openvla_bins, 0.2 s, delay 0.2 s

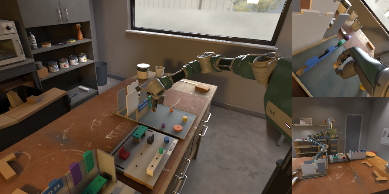R 52 71 1088, -3 87 49, 16 -48 87, 23, tips 15 28 124, 24 66 125, 7 65 125, -10 41 57, -22 41 52. Base. Camera 656, 2 -87 -49

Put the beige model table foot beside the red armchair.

121 135 92 128 103 114 20 128 128 128 128 128 128 128 128 128 127 129 127 128 128 128 128 128 128
